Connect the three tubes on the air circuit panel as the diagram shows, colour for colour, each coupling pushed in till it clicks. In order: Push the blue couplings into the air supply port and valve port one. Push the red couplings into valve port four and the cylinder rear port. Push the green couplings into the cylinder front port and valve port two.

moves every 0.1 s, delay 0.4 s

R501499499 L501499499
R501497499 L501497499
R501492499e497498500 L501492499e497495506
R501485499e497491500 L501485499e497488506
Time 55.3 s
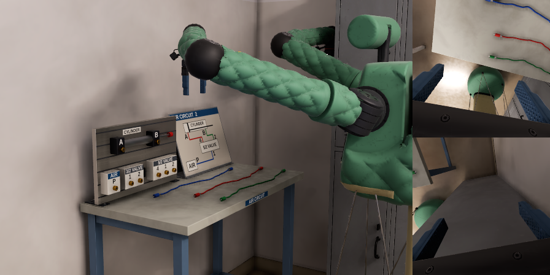C509 R662530954500600500550500586110e589488854 L489537754500600500550500586110e503502630

R502478499e497484500 L502478499e497481506
R502474499e498482501 L502474499e497479507
R501468499e499479500 L501468500e498476508
R501473499e498483500 L501473500e497479507
R501477500e497484501 L501476499e497481507
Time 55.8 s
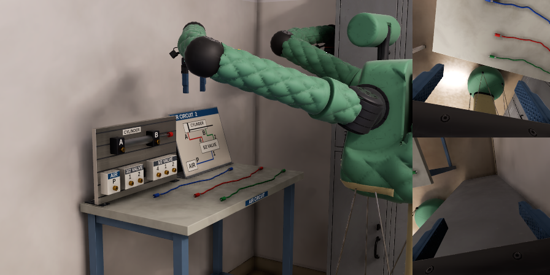C509 R661526954500600500550500586110e589483854 L489533754500600500550500586110e503497630

R501478500e497484501 L501478499e497481506
R501476500e498482500 L501475499e497479506
R501477499e497484500 L501477499e497480506
R502478499e497485500 L501478499e497481506
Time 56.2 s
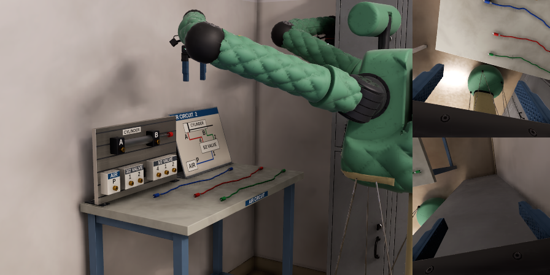C509 R662515954500600500550500586110e589475853 L489523754500600500550500586110e503489630

R501478499e497485500 L501478499e497481507
R501478499e497485500 L502478499e497482507
R501479499e497485500 L501478499e497482507
R502480499e497486501 L501480499e497483507
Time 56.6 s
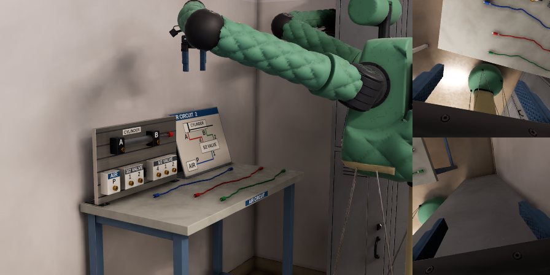C509 R661506954500600500550500586110e590464854 L489513754500600500550500586110e503478630

R501481499e497486501 L501481499e497483506
R501483499e496487501 L502484499e496483506
R501489499e496492501 L501489499e496488506
hold
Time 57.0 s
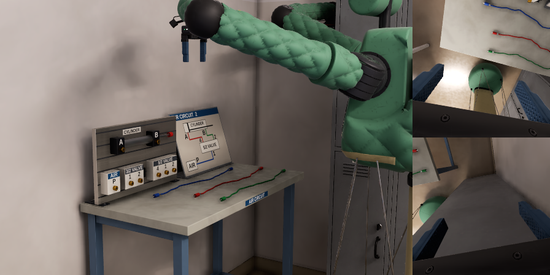C509 R662497954500600500550500586110e590456854 L489505754500600500550500586110e503470630

L501499500
hold
hold
hold
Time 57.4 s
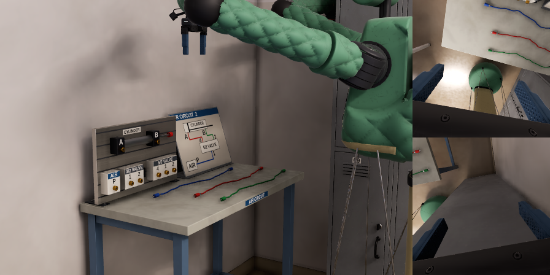C509 R662492954500600500550500586110e589451854 L489500754500600500550500586110e503464630

B500502500
B500507500
B501516500
B502525500
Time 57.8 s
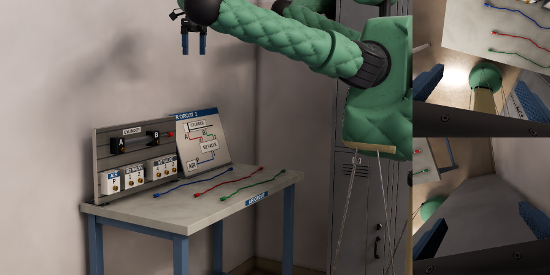C509 R661492954500600500550500586110e589451854 L489500755500600500550500586110e503464630

B502533500
B502540500
B503545500
B503552500
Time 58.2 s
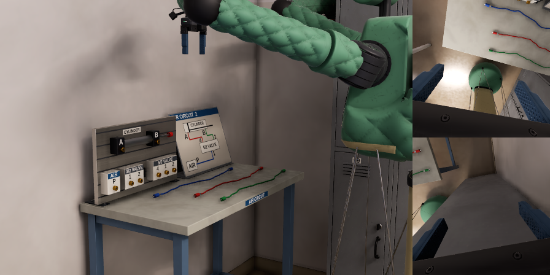C509 R661493953500600499550501586110e587451851 L488499753500600499550501586110e501464627

B503556500
B503560500
B504562501
B504561501
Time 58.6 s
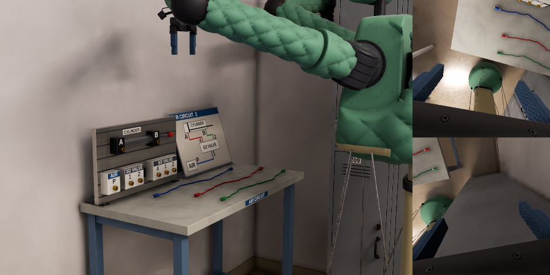C509 R649492936500600500550500586110e575451833 L477500736500600500550500586110e490465609

B503561501
B503560501
B503556500
B503550500
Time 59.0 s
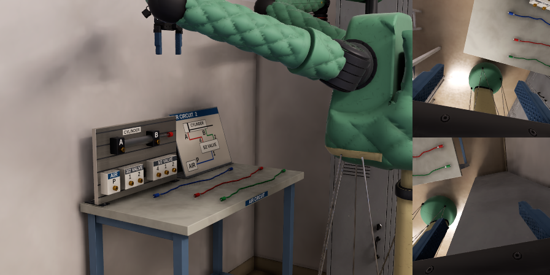C509 R638492919500600500550500586110e565451818 L465500719500600500550500586110e479464594

B503545501
B502540501
B502531500
B501523500
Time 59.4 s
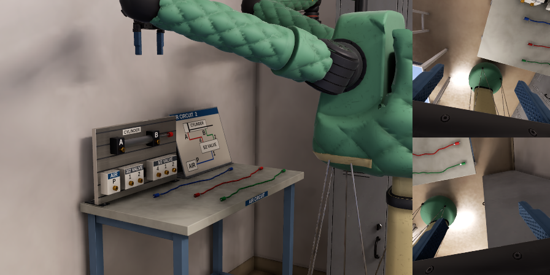C509 R622491895500600500550500586110e549451793 L450500695500600500550500586110e463464570

B501514500
B500507500
hold
hold
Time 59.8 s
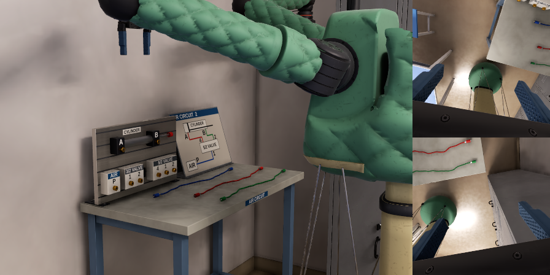C509 R614492884500600500550500587110e543451784 L442500684500600500550500587110e457464560

hold
hold
R500498497500500500460 L500500498500500500460
R499498498500500500460 L501506503500498501460
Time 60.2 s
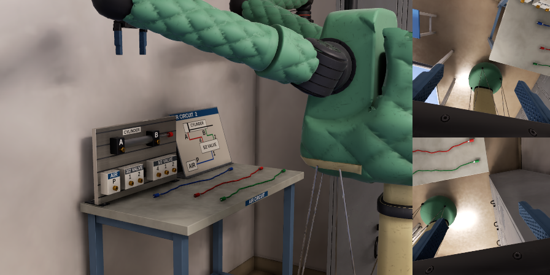C509 R613492881500600500550500587110e541451781 L441500681500600500550500587110e455464557

R499499500501501500460 L503514510500495502460
R498501502501502500460 L505524519499492503460
R497502503501502500464 L507533526499489504460
R495502504501502501500 L508539530499488505460e489504534
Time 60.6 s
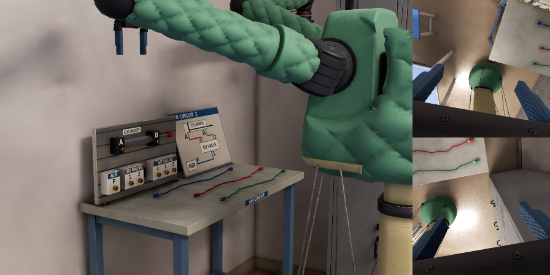C509 R613492881500600500550500587091e540451780 L441500681500600500550500587104e455465557

R494501504501503501500 L508541530499487506477e490503537
R495501503501503500500 L510544531499486506500e489506541
R495501502501503500500 L511543530500486506500e489510543
R495500501501503501500 L510542530500487506500e490510544
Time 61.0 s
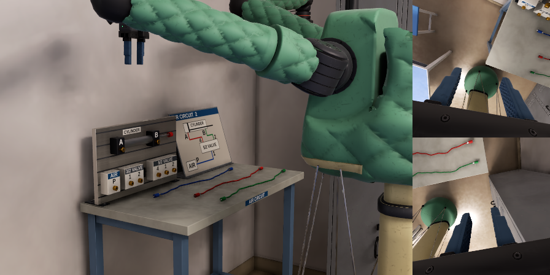C509 R611493882500600501552499585026e540452780 L442512690495600498538503592038e452466566

R495500501501503501500 L510543529499487505500e491511547
R495500502501503500500 L511543529499486505500
R495501502501503500500 L511544529500486505500
R494501502501503500500 L511544530500487506500
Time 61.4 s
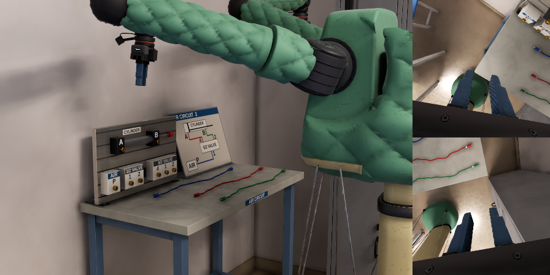C509 R608494884500600502556498583026e539453780 L446530703488599495519508598026e448468581

R494500501501502500500 L510543529499487506500
R494499501501502500500 L511544529499487506500e498519554
R495500501501503501500 L510543528500487505500e500520551
R495500501502503501500 L511543529500487505500
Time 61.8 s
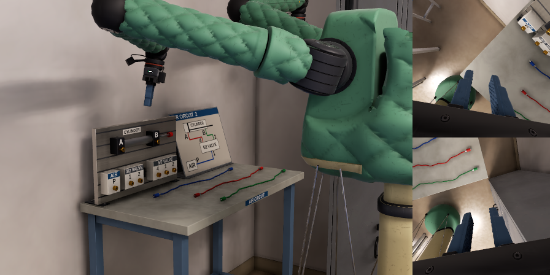C509 R606495885500600503559498581026e538455780 L449547714483598491501510600026e446471595

R494500501502503500500 L510543530500487506500
R493500501501503500500 L510543530499487506500
R493500502501503500500 L509544530499487506500
R494500502501503501500 L508544531500486505500
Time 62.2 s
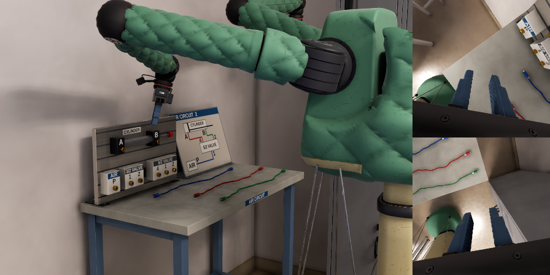C509 R603496886499600505562497578026e537456779 L453565727477596485482511598026e445477615

R494500502501503501500 L507543531500486505500
R494500501501503500500 L506541530499487506500e517532553
R493500501502503500500 L505541531499487506500
R493500501502503500500 L504541533500487506500
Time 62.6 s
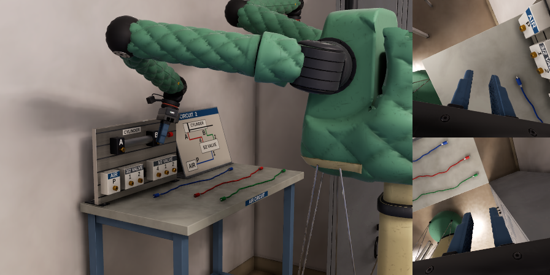C509 R600497888499600507566495575026e535458778 L457586742473594478460510591026e448490640

R494500501501503501500 L502541533500487506500
R493500502501503501500 L499540534500487506500
R493501503501503500500 L497539535500487506500
R492501502502503500500 L494536534500487505500
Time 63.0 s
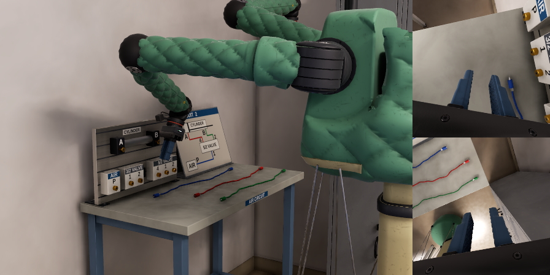C509 R598498890499600508569495573026e534459778 L459602754471591472444508583026e453499655

R493500501502503500500 L492530531500489505500
R495499500501503500500 L492522523500491504500
L495513514500495503500
R500498498 L497504506
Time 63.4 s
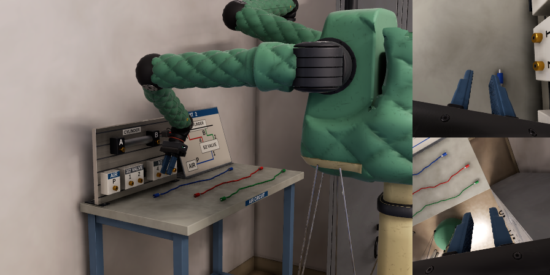C509 R594499891499600510572494569026e533461777 L459622770470588464427503569026e466518678

R500497498
L500498498501500500500
L500498498
hold
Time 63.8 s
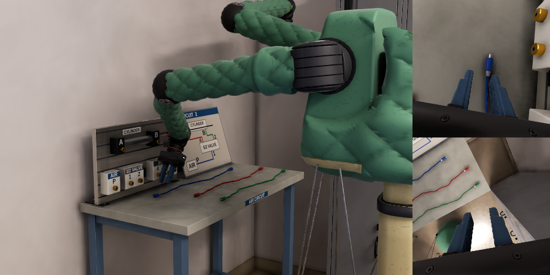C509 R592500892499599511574493567026e532462777 L456630779471587460420501560026e474525686

hold
R501498498
R501497496 L500497498
R501496496 L500496497
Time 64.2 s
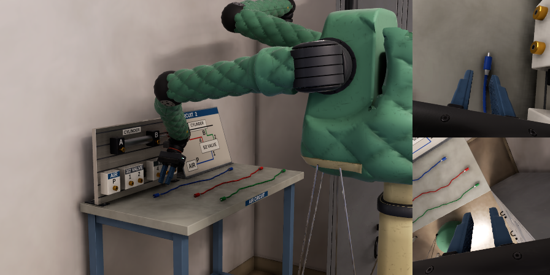C509 R592500892499599511574493567026e532462777 L456631779470587460420500560026e474526686

Re501503503
hold
hold
L501499499
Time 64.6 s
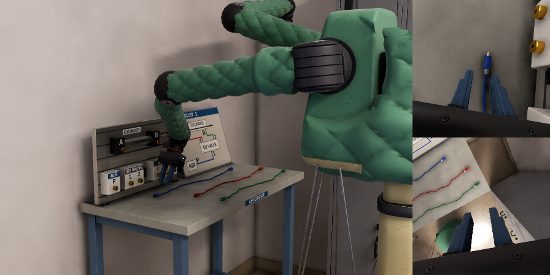C509 R592500892499599511574493567026e532462777 L456630780470587460420500560026e474526686

R501499499501501500500
R501498500501502500500
R502498500501503500500e499513507
R503497501502504500500e499516509
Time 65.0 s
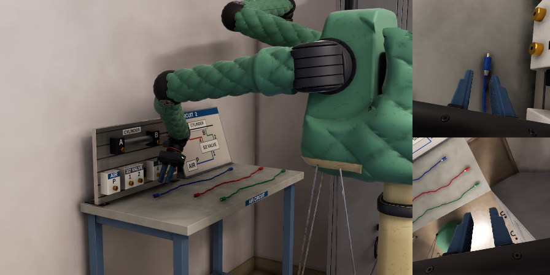C509 R592499892499599511574493567026e532461776 L455630779470587460420500560026e474525686

R503498503502505500500
R503498505503507499500e499522510
R504498506503508499500e498527511
R503498506504508499500e498529512
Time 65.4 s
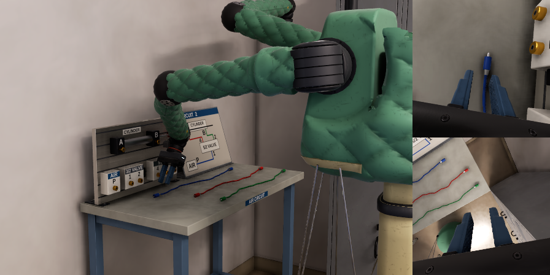C509 R592500893500599512576492564026e532463777 L456630779470587460420500560026e474525686

R503497507504509500500e499528512
R503498508505510500500e499531512
R503497509506511499500e499534512
R502497509506512499500e499536511
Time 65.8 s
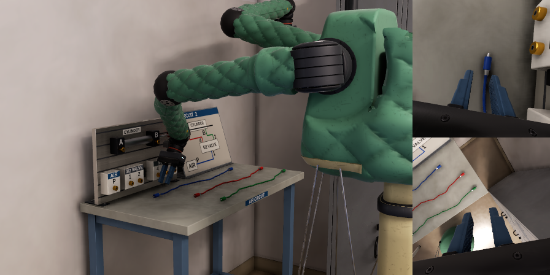C509 R593500895502599515581489557026e531468779 L456630779470587460420500560026e474526686

R500497509507512499500e500538512
R499497510507512499500e501541512
R497497511508512500500e503542513
R496497511509512500500e503544511
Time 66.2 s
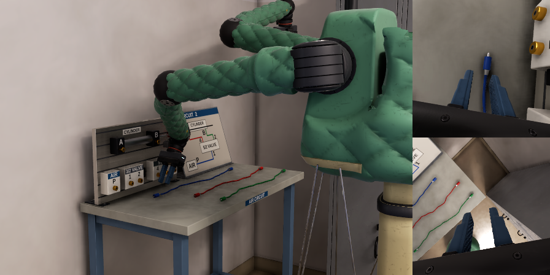C509 R594499900506597523589485542026e530481783 L456630779470587460420500560026e474525686

R493497510509512500500e504546510
R490497510509512500500e505547510
R488499510509511500500e507548509
R484500510510510500500e508548508
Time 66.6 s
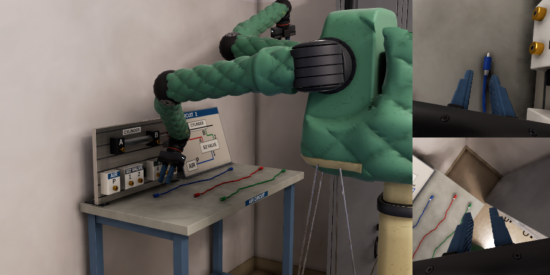C509 R593499905511594531595481524026e530496787 L456630779470587460420500560026e474525686

R481502509510510501500e511552508
R478503508510509501500e513550508
R476507508510508501500e514550506
R472510506509508502500e515550504
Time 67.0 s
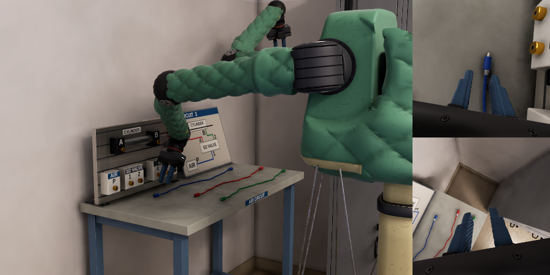C509 R589498910518590540597478505026e532514790 L456630779470587460420500560026e474525686

R470512504509507502500e517548504
R467516503509505502500e519549503
R464520502508504502500e520547502
R463524500507504502500e521545501
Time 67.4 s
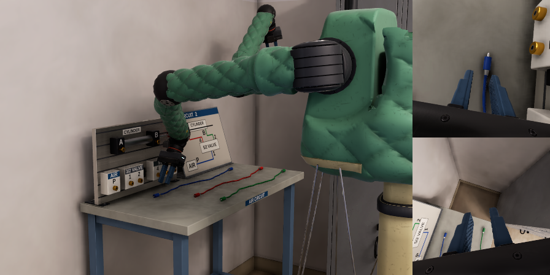C509 R580501913522584549597479491026e536529791 L456630779470587460420500560026e474525686

R462529498506504503500e523545500
R462533495506503503500e524544499
R461537493505502502500e525542498
R461541491504501502500e526540497
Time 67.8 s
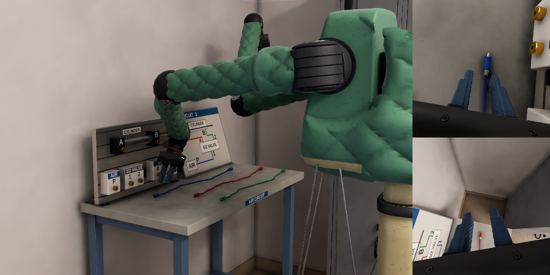C509 R566508915525579556597483480026e543549792 L456630779470587460420500560026e474525686

R464545490503501503500e526537497
R465549488502501503500e526535496
R467553487501501503500e528533497
R472556488500502504500e529529498
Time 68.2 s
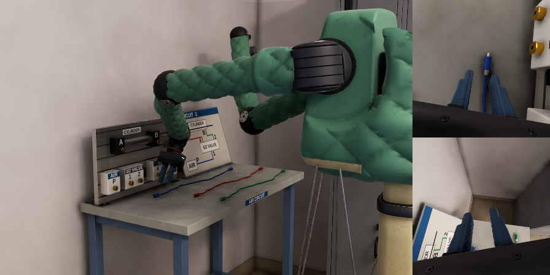C509 R550522914526574562596488474026e552568791 L456630779470587460420500560026e474525686

R477559489499503505500e530526500
R481561490498504506500e530523502
R487562491497504506500e531520503
R491564490496505506500e531518503
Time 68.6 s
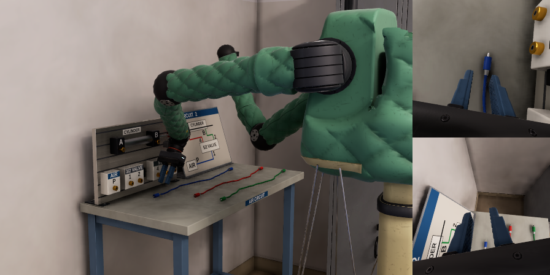C509 R533546910525573563596493471026e567587788 L456630779470587460420500560026e474525686

R496561489495506505500e529515503
R498560488495506504500e527513503
R501556488496506504500e525510503
R503553487496506503500e523509502
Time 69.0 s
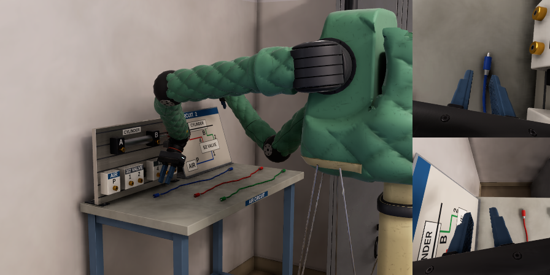C509 R526569906523576560594498467026e578596788 L456630779470587460420500560026e474525686

R506546488496506503500e519507502
R507543488496506502500e516505502
R507537489496505502500e514503502
R507531489497504501500e510502502
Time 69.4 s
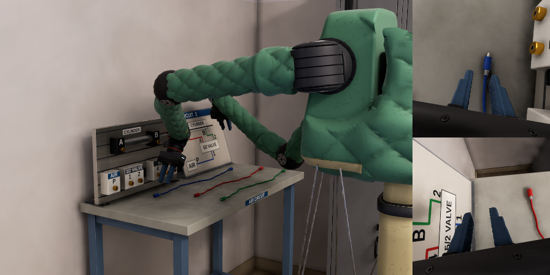C509 R525595902523581553591501459026e591603789 L456630779470587460420500560026e474525686

R507527490497504501500e508501502
R506521492498503501500e504500502
R505515494498503501500e502499503
R503509495e498498503
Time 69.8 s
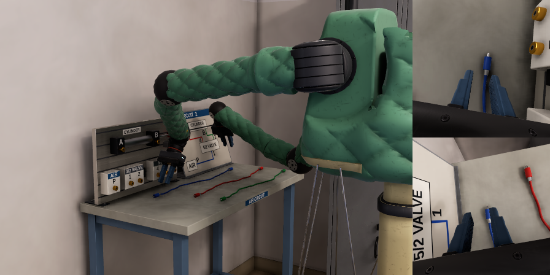C509 R527614898525585547587501451026e601607789 L456630779470587460420500560026e474525686

R502502497
hold
hold
hold
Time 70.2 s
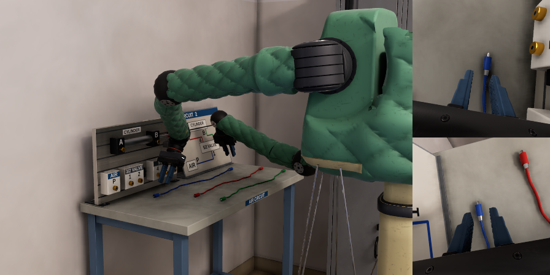C509 R530625895527587542584500446026e606609789 L456630779470587460420500560026e474526686

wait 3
R500497498
hold
hold
R500498499
hold
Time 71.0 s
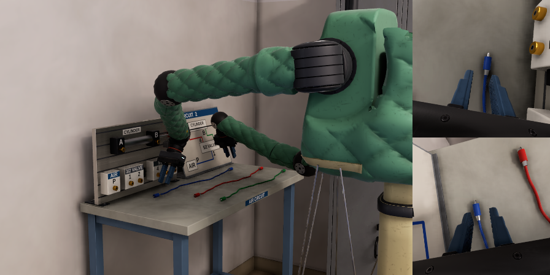C509 R530625894527587542584500446026e607609788 L456630779470587460420500560026e474526686

R500503501 L497501497500499500500
R499509503 L494505495500498500500
R498520506 L489512492499496500500
R496528508500501499500 L486518490499495501500
R498528508 L487520489500496501500
R500523507 L490517491
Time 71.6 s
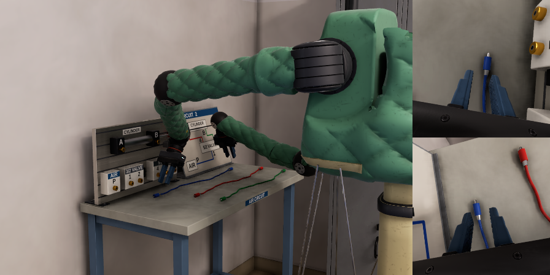C509 R530626895527587542584500446026e606609788 L455631779471587460419500559026e474527686

R503516505 L494512492
R503511503 L498509494500500500500
R503505501 L499505496
L500501498
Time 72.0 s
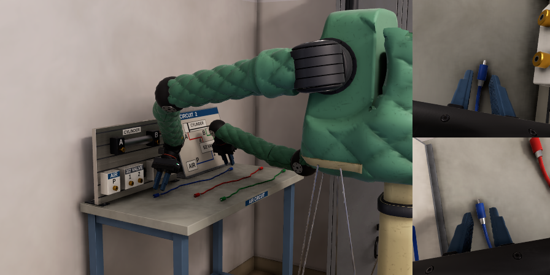C509 R528638898528587542584499445026e604609788 L449639776473586458416500554026e475532685

hold
R500498499500500500474 L501498498500500500474
hold
hold
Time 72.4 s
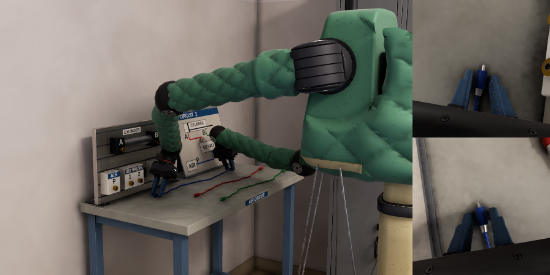C509 R529643900528587542584499445026e604609788 L448643774473586457416500554026e475534685

hold
R501497498 L501497499
R502493496 L503493499
R503487494 L506488499
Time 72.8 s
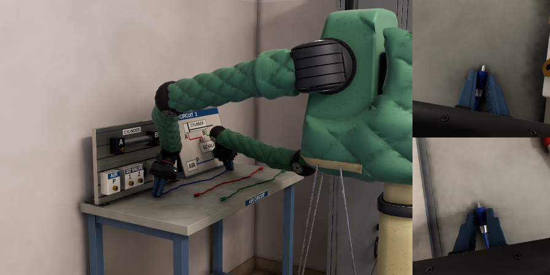C509 R529643900528587542584499445013e604609788 L448643774473586457416500554013e475534685

R505478490 L510479498
R507471486 L515472497
R507473487e503498503 L514473497
R505481490500500500500 L510481498
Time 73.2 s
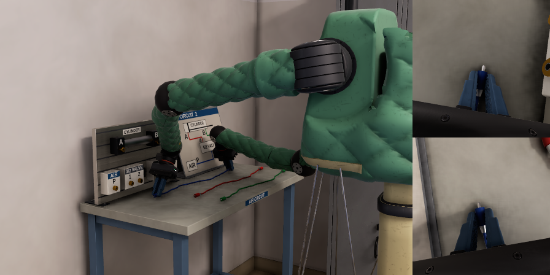C509 R529641899528587542584499446013e605610787 L449641774473586457416500554013e474533685

R503490495 L505490499
L502496499
hold
hold
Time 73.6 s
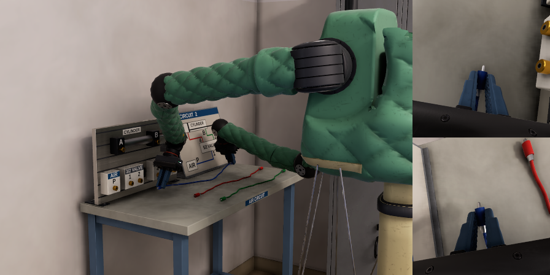C509 R531633895527586542584500446013e608611787 L453632774472586458416500554013e471527683

R500497498
hold
L501497498
R501497498
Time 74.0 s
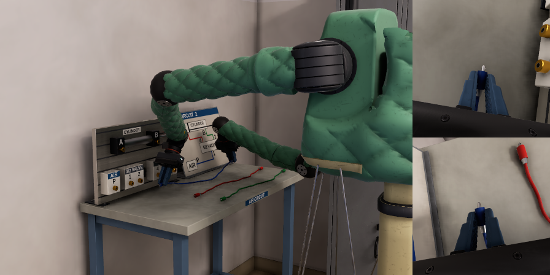C509 R532631894528587542584500446013e608611787 L454631774473586457416500554013e471526683

L501498498
hold
hold
hold
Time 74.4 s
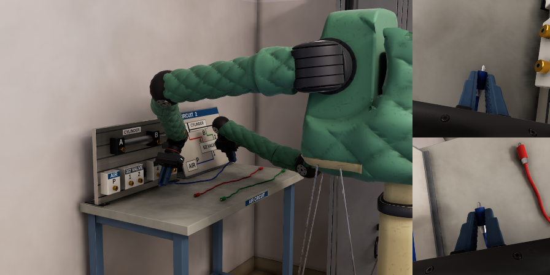C509 R532631894527587542584500446013e609611787 L455630774473586457416500554013e471525683

hold
R500490494 L501491496
R500482488500498500500 L502482492501502500500
R497473478500493501500 L502473486501507500500
R495468470500488501500 L502469481501511500500
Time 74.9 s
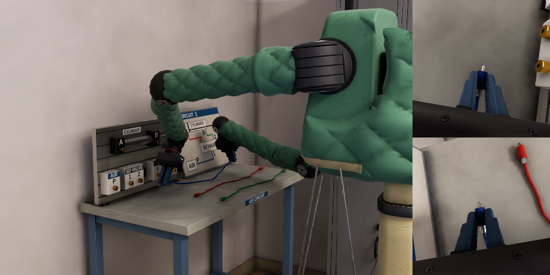C509 R532630894527587542584500446013e609611787 L455630774473586457416500554013e471525683

R491467461500484501500 L501467478501515500500
R487471457500482501500 L499471476501518500500
R484478456499482501500e507506493 L497478477501519500500
R482482457499481501500e507505494 L495482477501519500500
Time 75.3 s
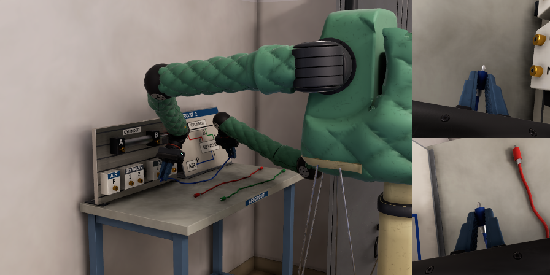C509 R531621886523587544589501454013e612613785 L455621769469587461421499561013e465516676

R482487457499481501500e506506493 L495486478500519499500
R480489456500481501500e504507492 L494488478501519500500
R479491456500481501500 L494491478501519500500
R479493457500481501500 L493492479501519500500e490488476
